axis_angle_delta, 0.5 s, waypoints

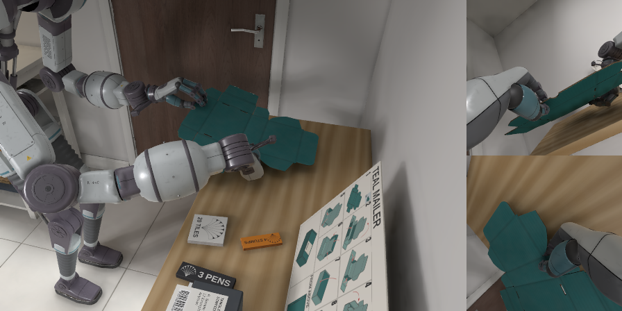R 757 49 866, -22 96 -16, 28 -9 -96, 0, tips 22 49 153, 26 68 155, 6 63 152. L 536 190 924, 91 1 -42, -42 0 -91, 0, tips 21 -52 152, 30 -69 154, 5 -70 154. Base. Camera 938 -922 1593, -19 77 -60, 97 25 2

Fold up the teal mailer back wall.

right position: -0.4 -0.1 0.2; rotation: 0.14 -0.99 0.06 20.2; thumb: 0.0 2.4 -1.0; index: 0.3 -2.4 -1.0; middle: 0.0 -0.1 0.0
left position: 0.7 -0.4 -0.8; rotation: -0.06 1.00 -0.06 2.0; thumb: 0.3 -1.9 -0.7; index: -0.1 1.5 -0.6; middle: 0.1 1.1 -0.6
base: 0.0 0.0 0.0
